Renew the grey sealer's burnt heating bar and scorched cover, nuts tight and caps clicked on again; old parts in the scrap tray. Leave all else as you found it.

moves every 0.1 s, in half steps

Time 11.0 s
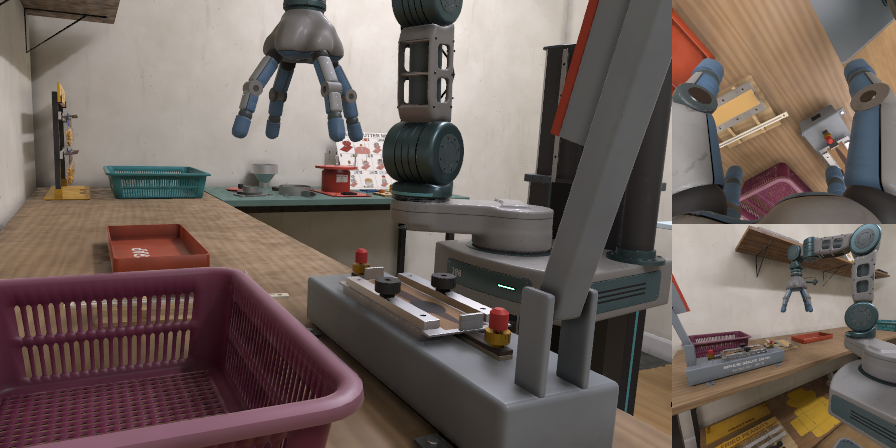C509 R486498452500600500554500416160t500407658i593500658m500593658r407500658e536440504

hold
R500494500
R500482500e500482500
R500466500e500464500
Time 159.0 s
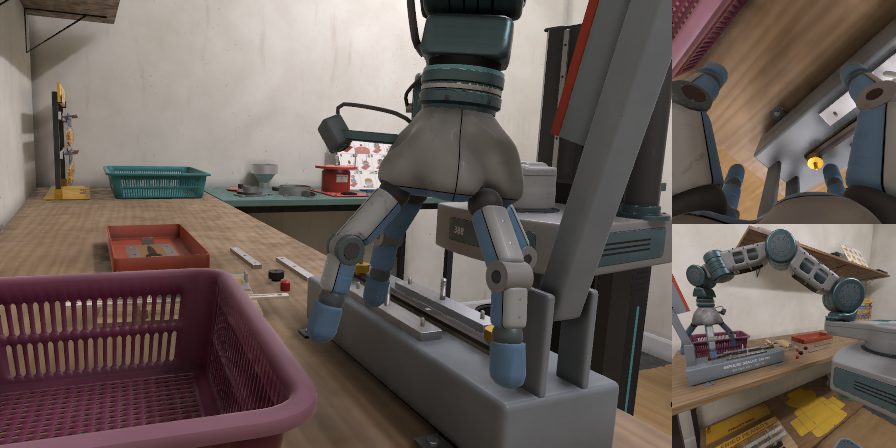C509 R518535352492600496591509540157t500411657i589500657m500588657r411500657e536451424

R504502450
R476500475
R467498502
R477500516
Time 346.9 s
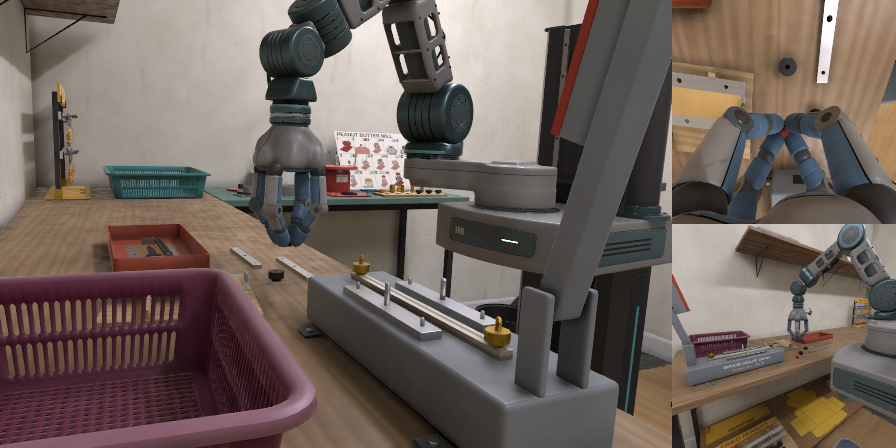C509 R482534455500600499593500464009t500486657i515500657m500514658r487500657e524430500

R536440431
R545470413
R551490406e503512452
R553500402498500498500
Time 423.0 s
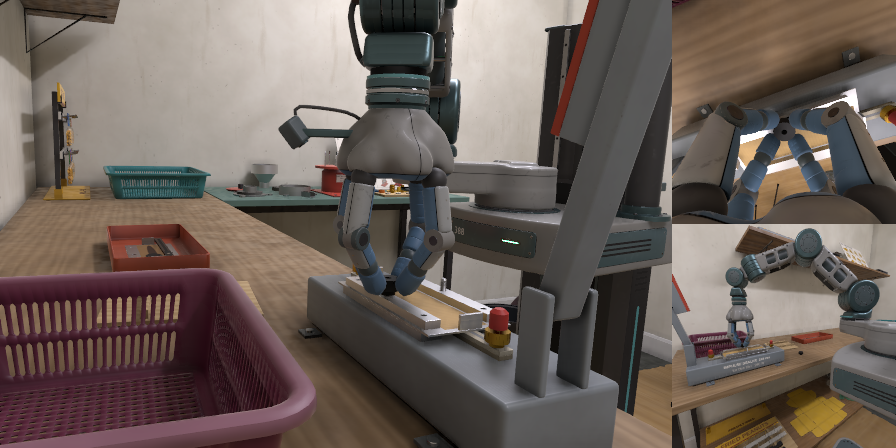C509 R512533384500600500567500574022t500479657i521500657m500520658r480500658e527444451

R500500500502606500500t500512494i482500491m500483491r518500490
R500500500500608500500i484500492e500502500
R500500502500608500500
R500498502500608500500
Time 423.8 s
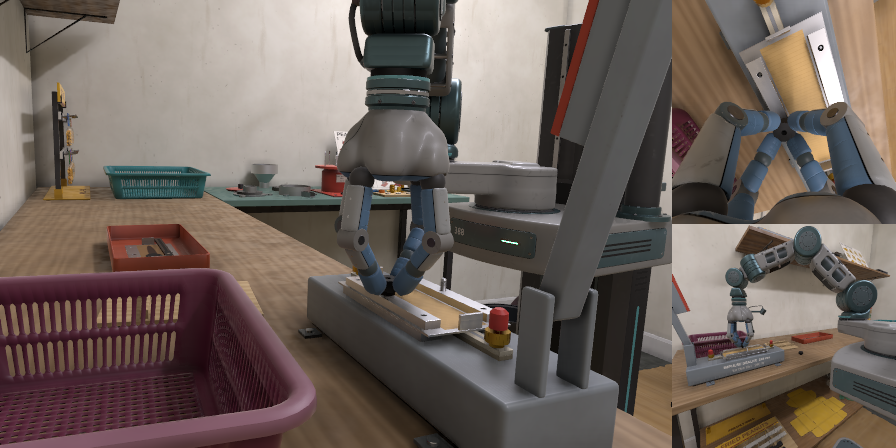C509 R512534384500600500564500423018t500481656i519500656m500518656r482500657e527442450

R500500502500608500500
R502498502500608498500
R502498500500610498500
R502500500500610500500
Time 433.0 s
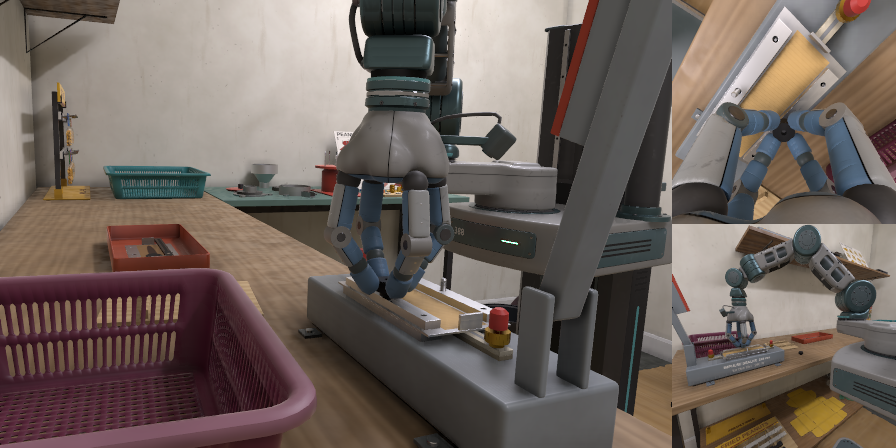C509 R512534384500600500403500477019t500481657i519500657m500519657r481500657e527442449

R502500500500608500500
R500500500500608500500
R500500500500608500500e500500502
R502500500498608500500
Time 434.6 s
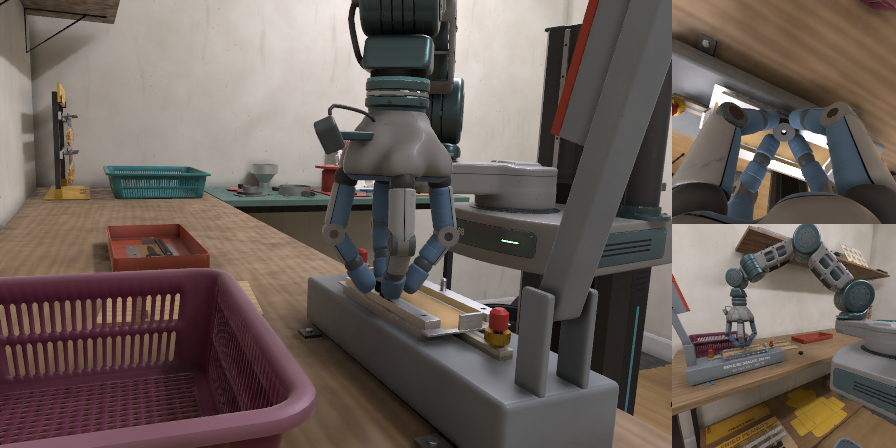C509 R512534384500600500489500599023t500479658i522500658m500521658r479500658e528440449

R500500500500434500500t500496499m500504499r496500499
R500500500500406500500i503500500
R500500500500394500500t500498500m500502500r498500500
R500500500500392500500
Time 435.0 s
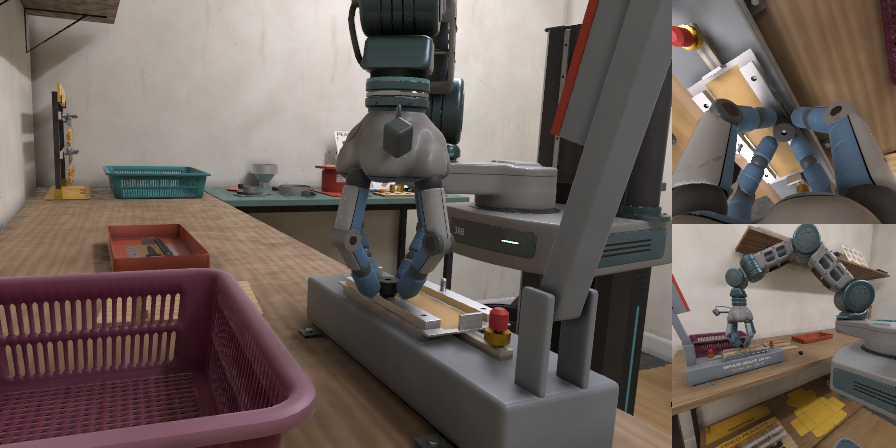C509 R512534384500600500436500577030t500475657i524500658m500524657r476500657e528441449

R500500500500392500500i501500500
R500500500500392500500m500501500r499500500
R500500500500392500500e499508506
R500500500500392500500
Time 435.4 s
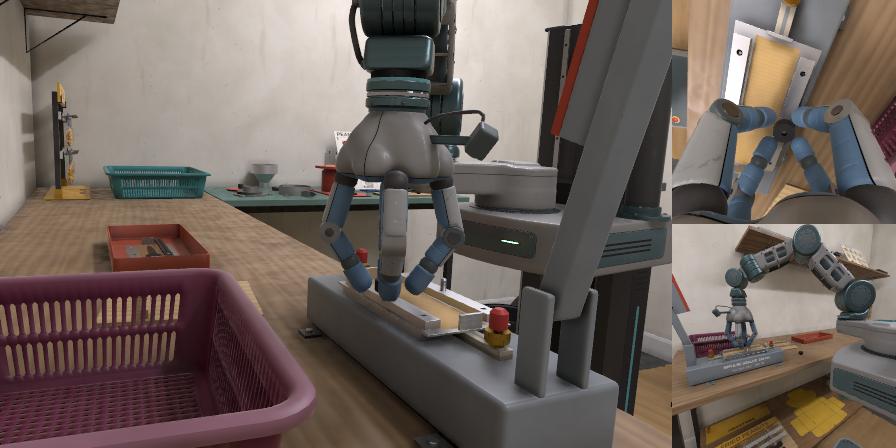C509 R512534384500600500400500496031t500475657i525500658m500525657r475500657e527441449

R500498502500392500500
R500500500500392500500
R500500500500392500500
R500500502500392500500
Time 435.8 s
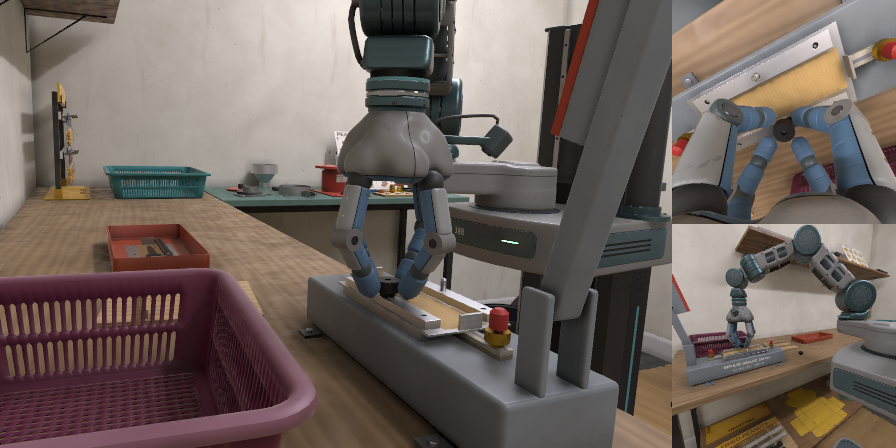C509 R512534384500600500434500425032t500475657i525500658m500526657r475500657e527442450

R500498500500392500500
R500498500500392500500e498510502
R500500500500392500500
R500500502500392500500
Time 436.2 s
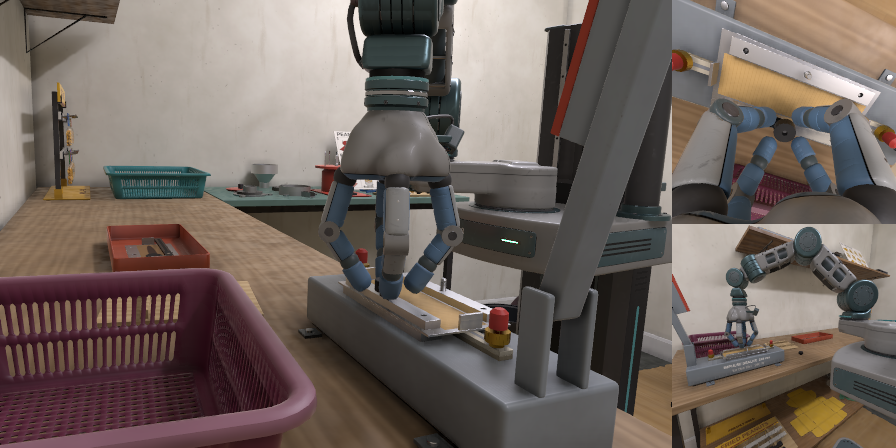C509 R512534384500600500509500400032t500475657i525500658m500526657r475500657e527443450

R500500498500392500500
R500500498500392502500
R500500500500392502500
R500498500500392500500
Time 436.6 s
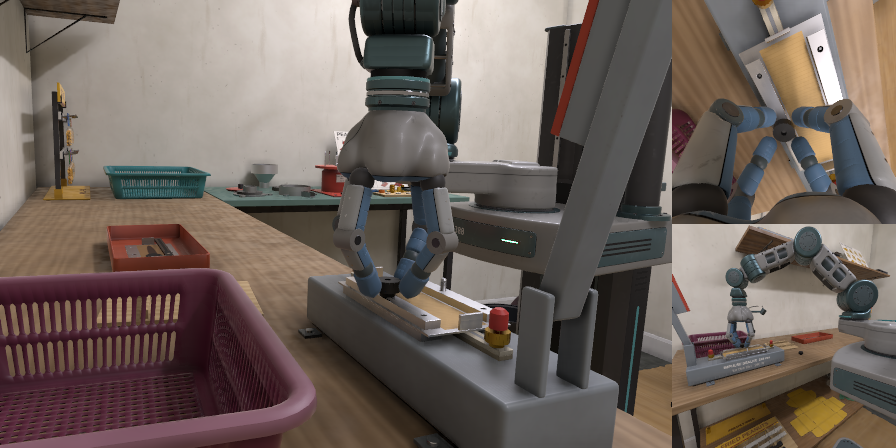C509 R512534384500600500578500438032t500475657i525500658m500526657r475500657e527443450

R500500500500392500500e499508504
R500500500500392500500
R502500502500392500500
R500500500500392500500
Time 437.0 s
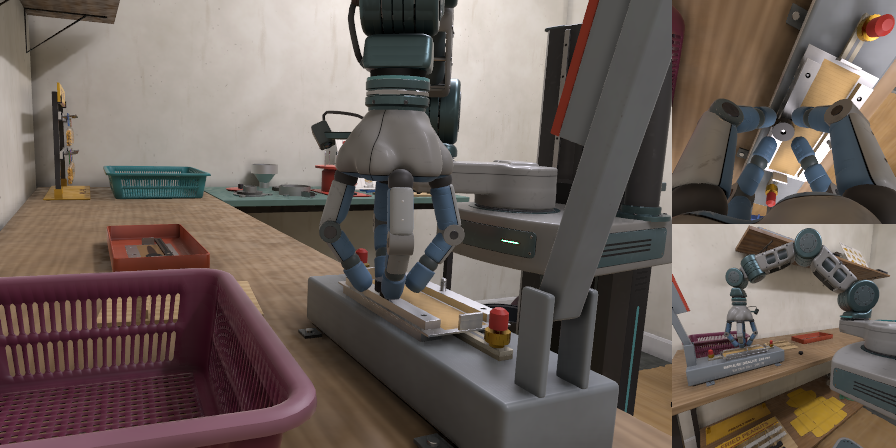C509 R512534384500600500599500514032t500475657i525500658m500526657r475500657e527444450

R500500500500392500500
R500498500500392500500
R500498500500392500500
R500500500500400500500e501506506
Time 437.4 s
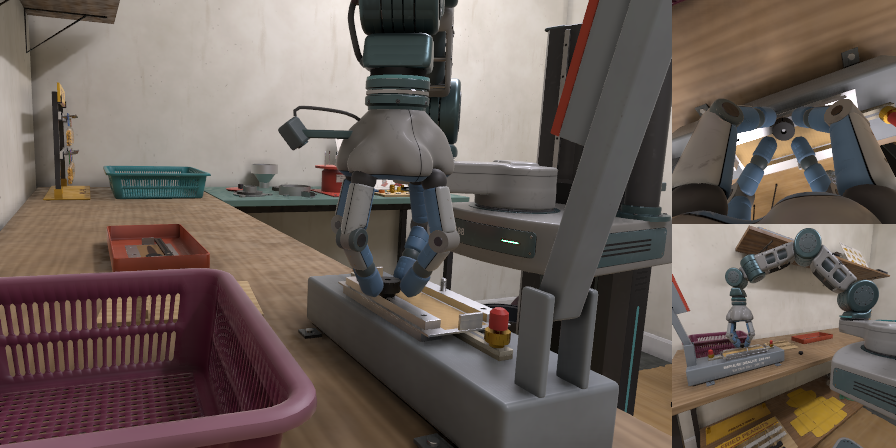C509 R512534384500600500566499575032t500475657i525500658m500526657r475500657e527444450

R500500500500438500500
R500500502500478500500
hold
R500500500
Rt500505500i495500500m500496500r505500500
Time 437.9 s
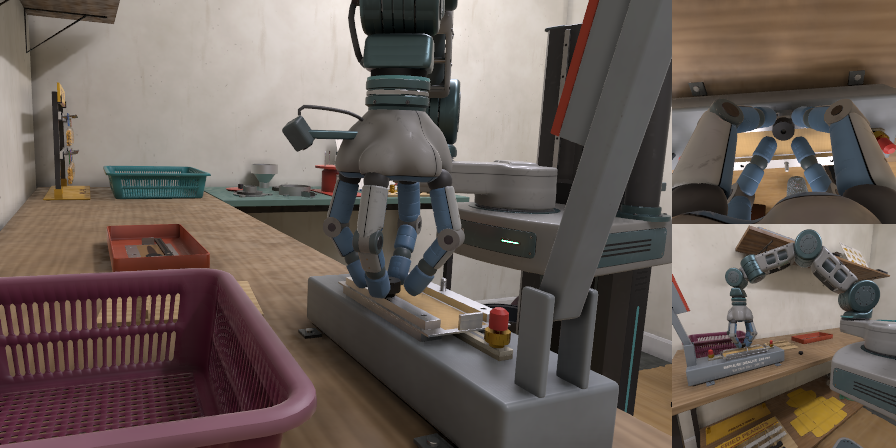C509 R512534384500600501543499590032t500475657i525500658m500526657r475500657e527445451

hold
R500500500498502500500t500505500i495500500m500496500
R500500500498504500500t500505500i494500500m500496500r505500500
R500500500500508500500t500499500i495500500m500496500r505500500
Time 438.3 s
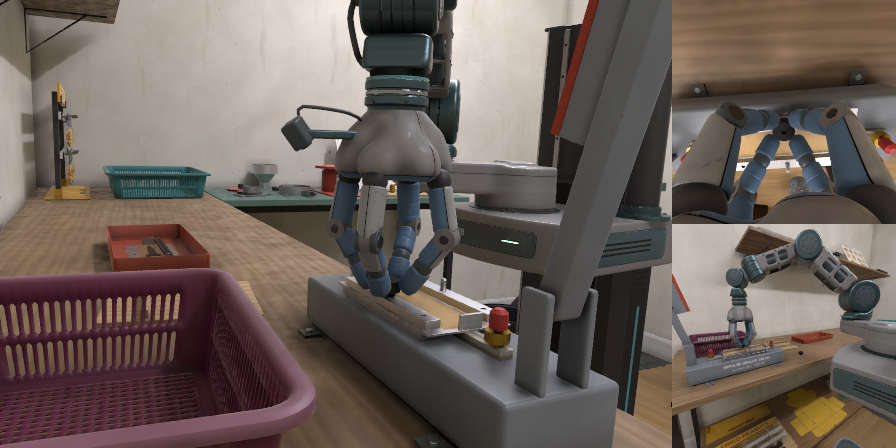C509 R512534384500600500544500590022t500480658i520500658m500521657r479500657e527444451

R500500500502516500500t500499500i499500500m500496500r502500500
R500500500500530500500t500502499i497500498m500500499
R500500500500560500500t500511496i484500492m500487494r514500493
R500500500500590500500t500519490i471500483m500475485r527500484
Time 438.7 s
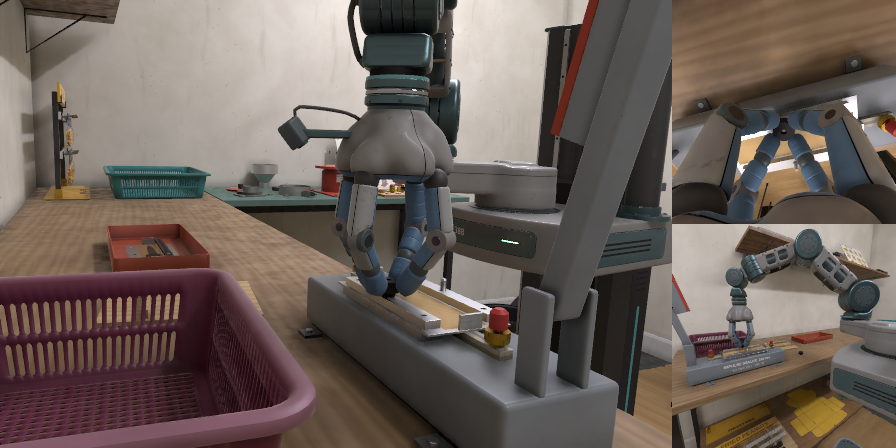C509 R512534384500600500566500575020t500481657i519500658m500519657r481500658e527444451

R500500500500606500500t500524486i464500476m500466478r535500476
R500500500500610500500
R500498500500610500500t500522487m500468478e500502500
R500498500500608500500
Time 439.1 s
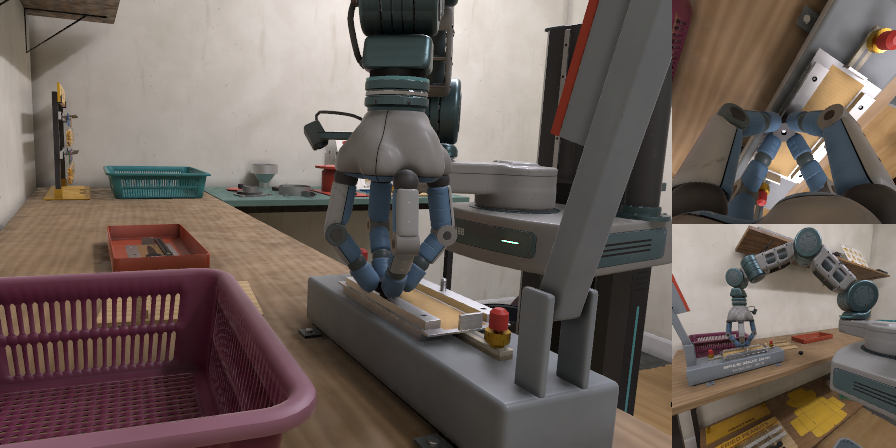C509 R512534384500600500600500505016t500482657i518500657m500518657r482500657e527444450

R500498500500608500500
R500498500500610500500
R500498500500610500500
R500498500500608500500e500502500
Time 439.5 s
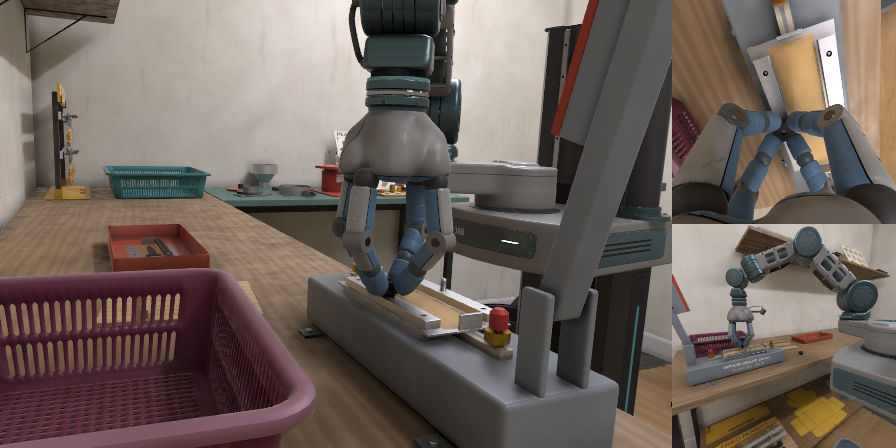C509 R512534384500600500572500431016t500482657i518500657m500518656r482500657e527443450

R500498500500608500500
R500498500500608500500
R500498500500610500500
R500498500500610500500
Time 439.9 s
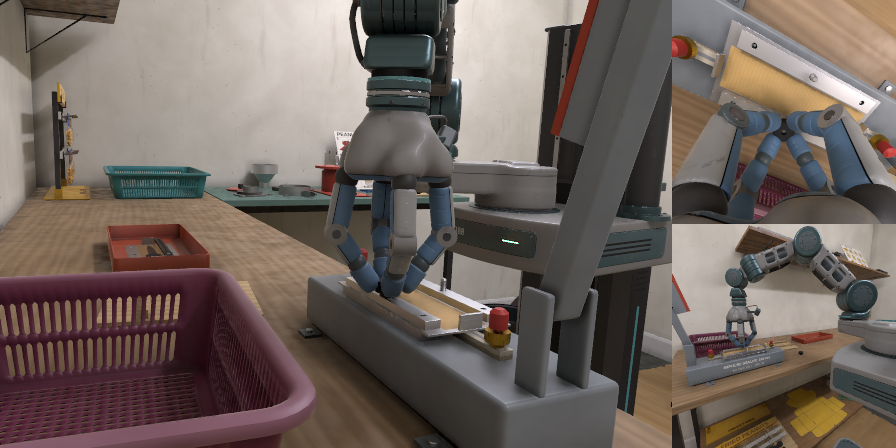C509 R512534384500600500499500400016t500482657i518500657m500518656r482500657e527442450

R500498500500608500500
R500498500500608500500e500502502
R500498502500610500500
R500498502498610500500
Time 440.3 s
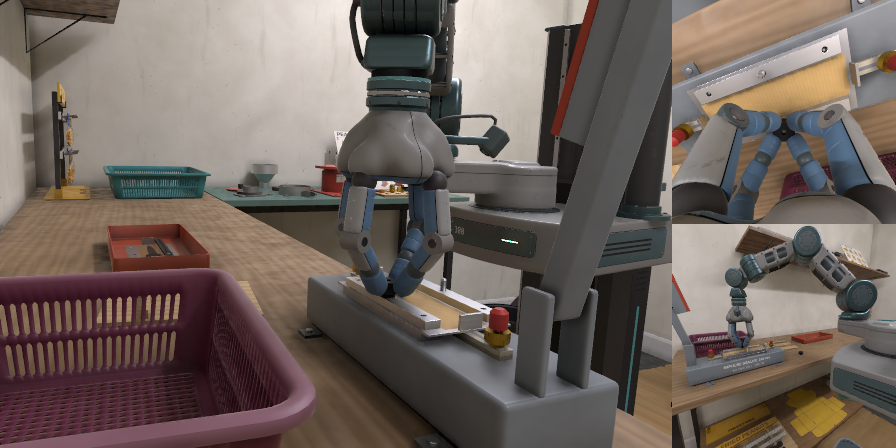C509 R512534384500600500427500432016t500482657i518500657m500518656r482500657e527442449

R500498502500608500500
R500498502500608500500
R500498502500610500500
R500498502500610500500
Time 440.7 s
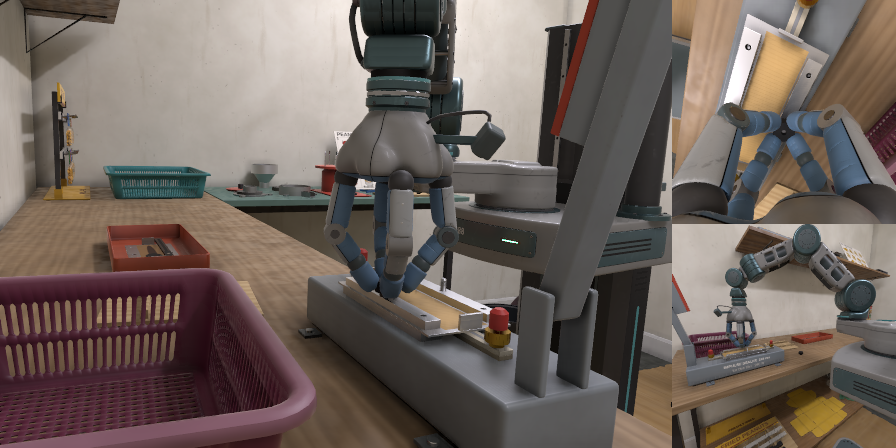C509 R512534384500600500400500506016t500482657i518500657m500518656r482500657e528441449

R500498500500610500500e500504502
R500498502500606500500
R500498502500582500500i465501476r533501477
R500498500500554500500i465501476m499468479r534501477
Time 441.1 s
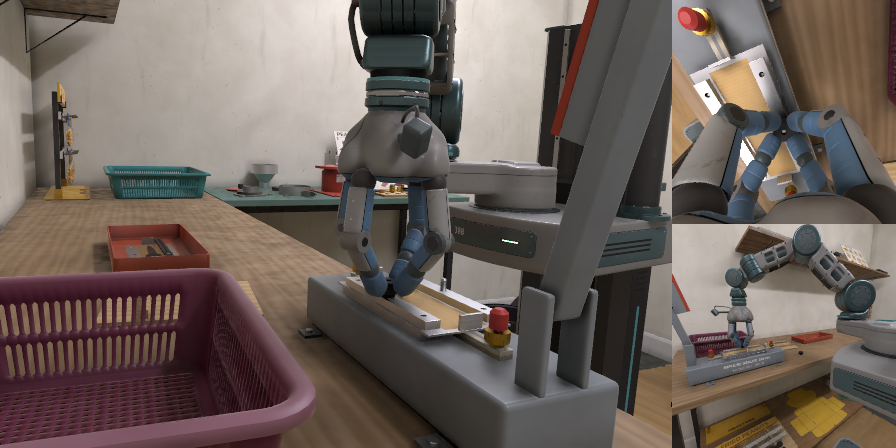C509 R512534384500600500429500570017t500482657i518500658m500518656r482500657e527441449

R500500500500478500500i465501476m499469479r533501477
Ri465501476r533501477
R500500500500486500500i466501476r534501477
Ri466501476r534501477
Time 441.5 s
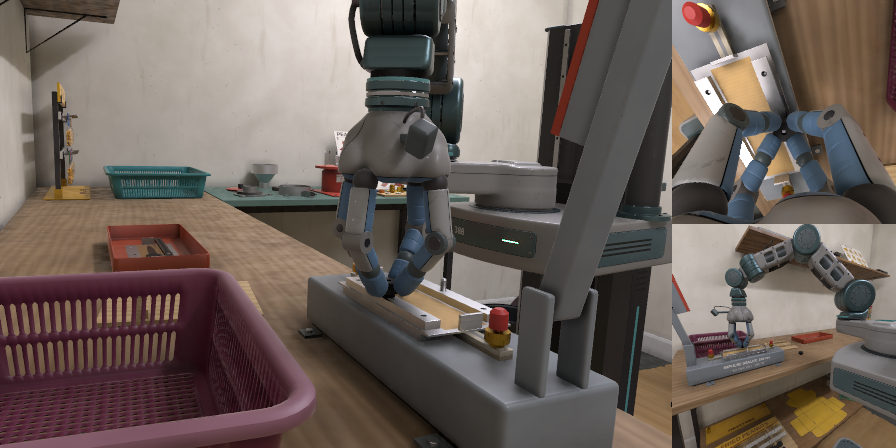C509 R512534384500600500422500563016t500482656i518500657m500518656r482500657e527441449

Ri466501476m499469479r534501477
R500500500500498500500t500513494i480501489m500481490r520501489
R500500500500494500500t500501499i498500499m500498499r502500499
R500500500500484500500t500498500i502500500m500502500r498500500
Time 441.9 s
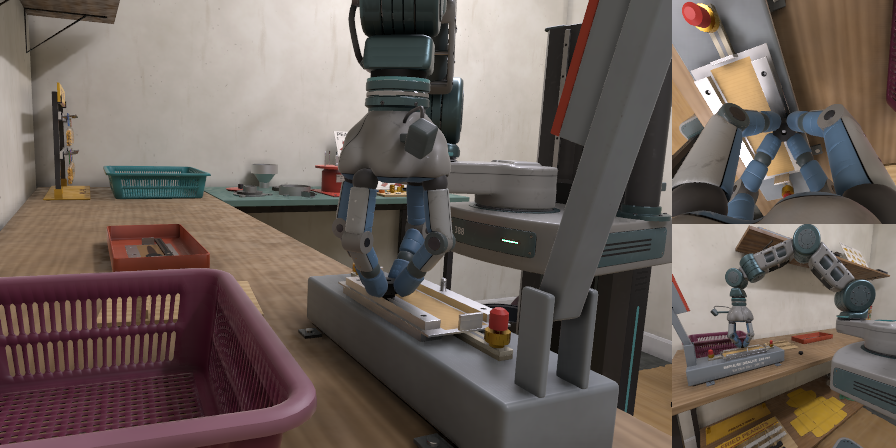C509 R512534384500600500422500562018t500482657i518500658m500519657r481500657e528441449

R500500500500472500500t500496500i504500500m500504500r496500500
R500500500500454500500t500495500i506500500m500505500r495500500
R500500500500430500500t500494500i506500499m500506500r495500499
R500500500500414500500t500497501i504500500m500503501r497500500
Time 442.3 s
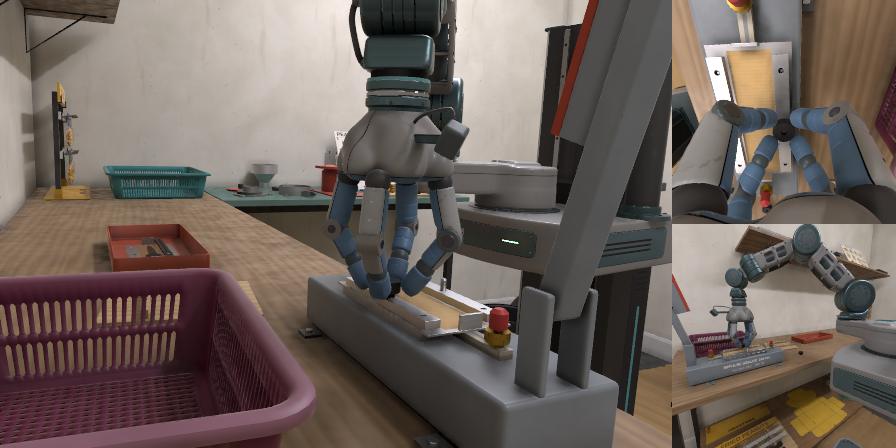C509 R512534384500600500405500532029t500476657i524500658m500524657r476500657e528441449

R500500502500408500500e498510502
R500500502500408500500
R500500502500408500500
R500500498500424500500
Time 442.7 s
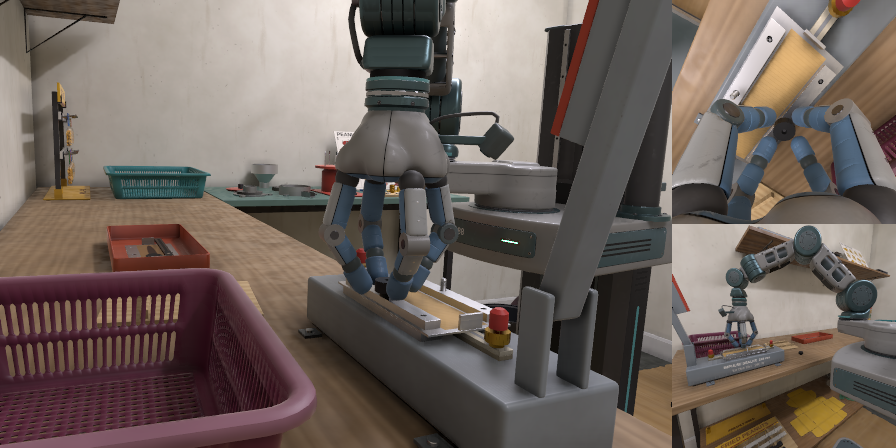C509 R512534384500600500406500465031t500475658i526500658m500525658r475500657e527442450

R500500498500460500500
R500500500
hold
hold
Rt500506500i495500500m500494500r505500500
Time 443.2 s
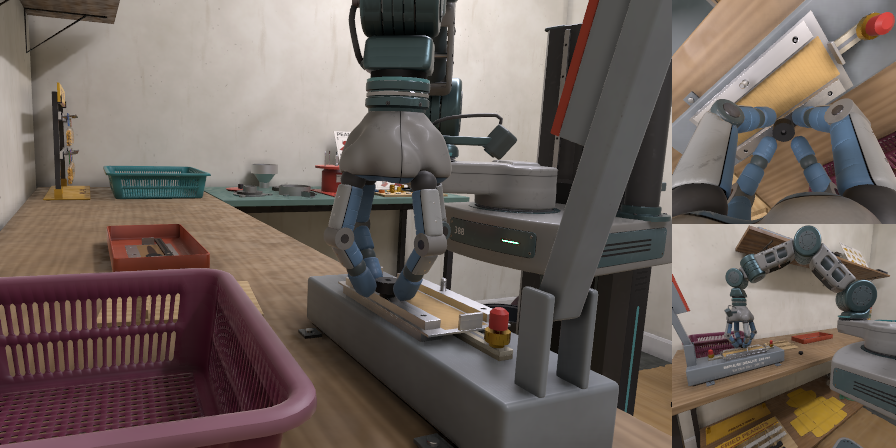C509 R512534384500600500414500449031t500475658i526500658m500525658r475500657e527442450

R500500500500502500500
R500500500500504500500t500506500i495500500m500494500r505500500
R500500500500508500500t500501500i495500500m500494500r505500500
R500500500500516500500t500500499i495500500m500499499r500500499
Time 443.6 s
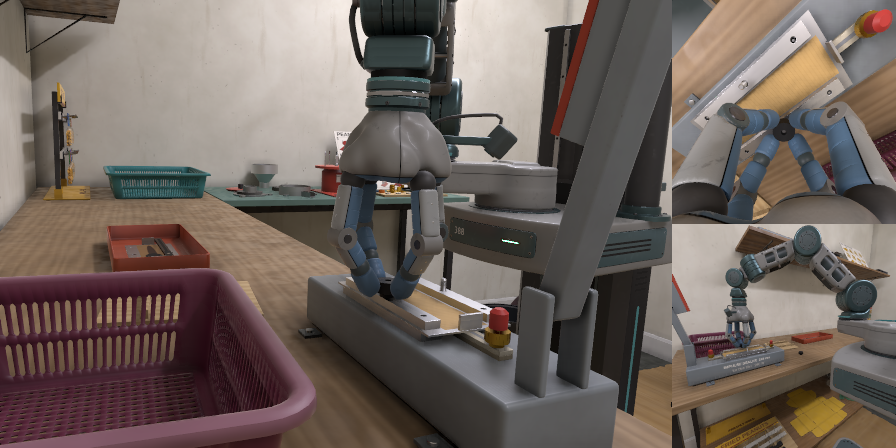C509 R512534384500600500413500452022t500479659i521500658m500520659r479500658e527442450

R500500500500526500500t500508496i492500496m500490495r508500496
R500502502500540500500t500519490i476500486m500474485r524500486
R500500502500550500500t500527485i465500475m500462474r537500476
R500498502500554500500t500521489i472500482m500469480r530500482
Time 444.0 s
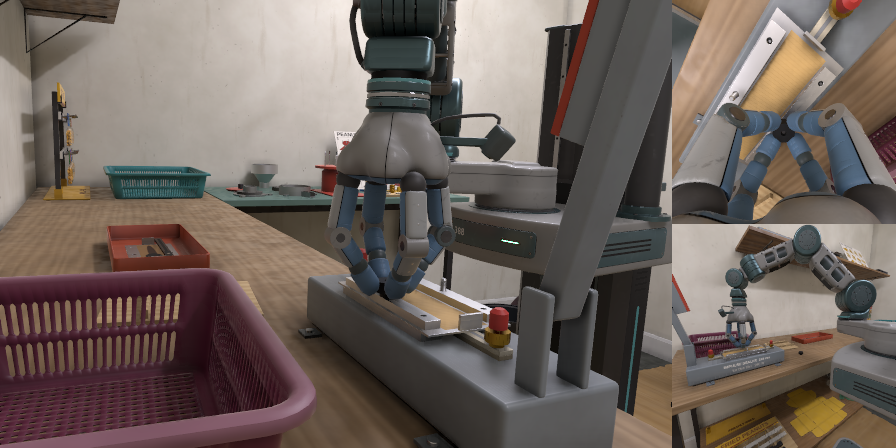C509 R512534384500600500403500477017t500482657i518500657m500518657r482500656e528442449

R500498500500556500500t500522487i469500479m500466477r532500479
R500498500500558500500t500524485i465500475m500462473r534500476
R500498500500556500500t500527483i462500471m500459469r538500472
R500500500500482500500
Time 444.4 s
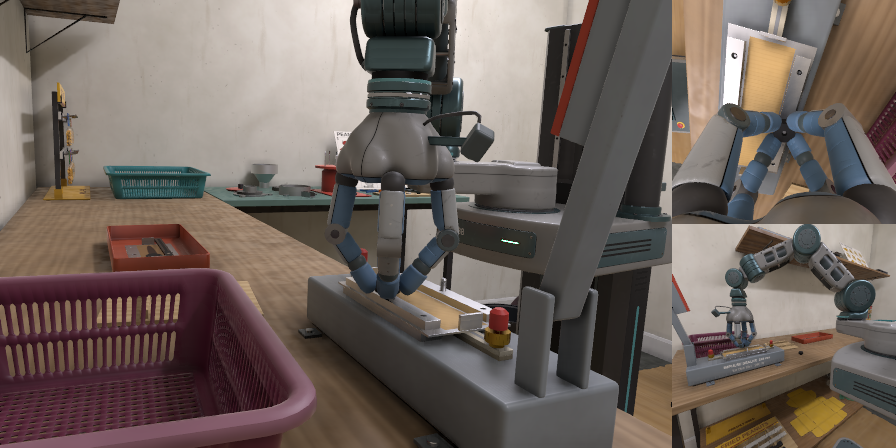C509 R512534384500600500401500517016t500483656i518500657m500518657r482500656e528441449

Rm500459468
R500500500500486500500
hold
hold
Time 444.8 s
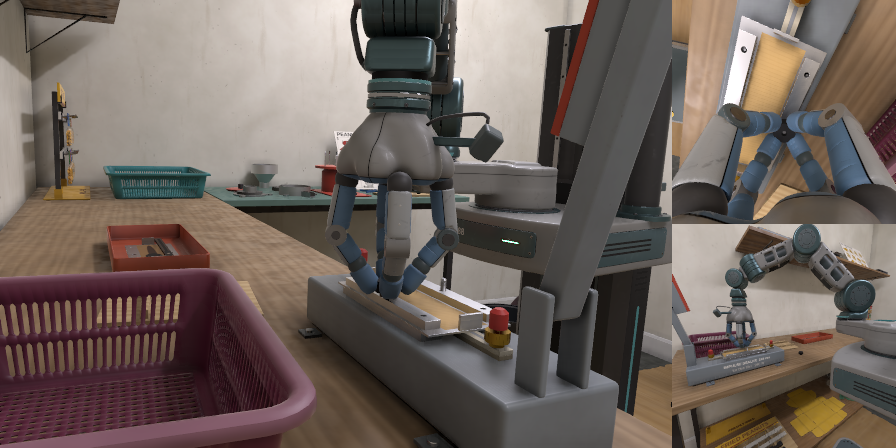C509 R512534384499600500400499500016t500483656i518500657m500518657r482500656e528441449

Rt500517491i475500484m500473483r524500485
Rt500503499i495500498m500495498r504500498
Rt500498500i502500500m500502500r498500500
Rt500496500i504500500m500504500r496500500
R500500500t500492500i508500500m500508500r492500500
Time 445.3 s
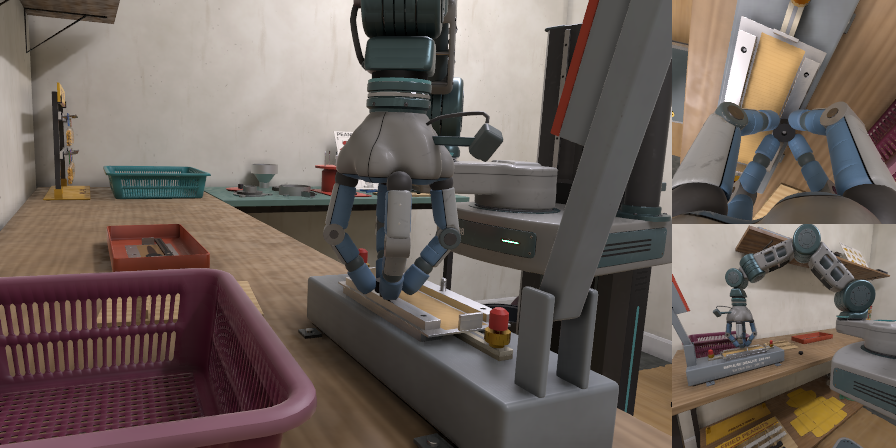C509 R512534384499600500400499500023t500479657i521500657m500521658r479500656e528441449

Rt500491500i508500500m500509499r491500500
Rt500494501m500506500r494500501
Ri503500500m500502500r498500501
R500494500
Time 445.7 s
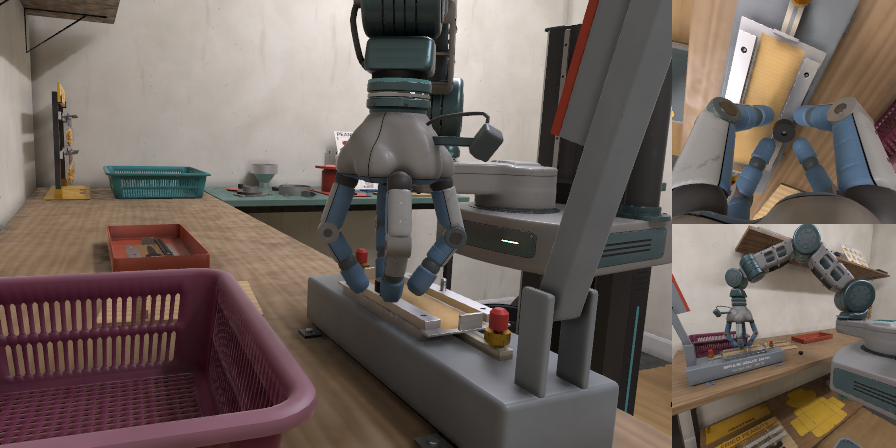C509 R512534384500600500400500500037t500472658i528500657m500528657r472500657e528441449

R500480502
R498468510500494500500
R492466533500484500500
R487472559500474500500
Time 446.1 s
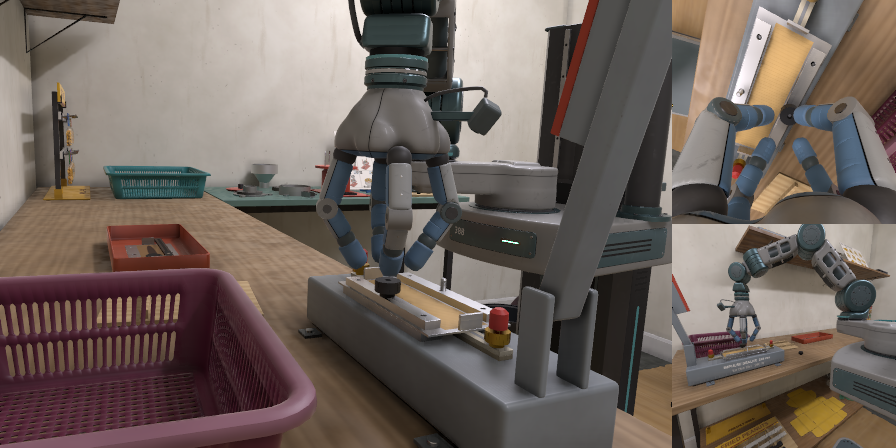C509 R511528389499600500400499492037t500472658i528500657m500528658r472500657e528438453

R480482582500466500500
R478492594500462498500
R477498599502460498500
R477500599502460500500
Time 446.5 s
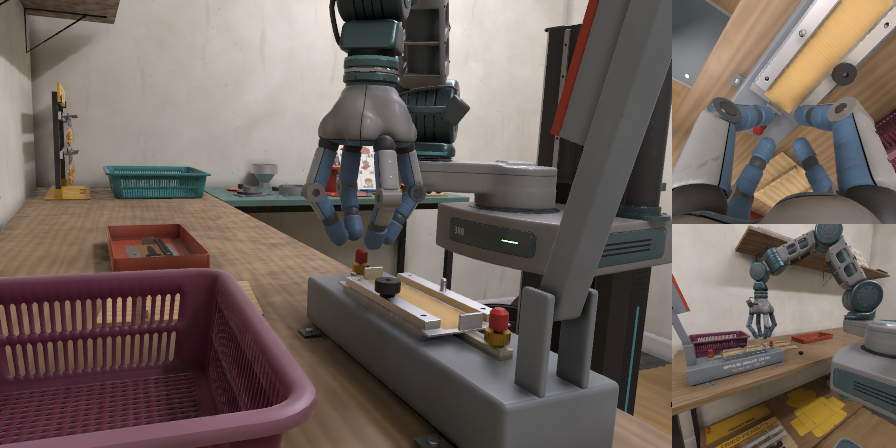C509 R506526409500600500407500464037t500472658i528500657m500528658r472500657e527432469

R477500599502460500500
R477498599502460500500
R477500599500462498500
R477500599500462498500
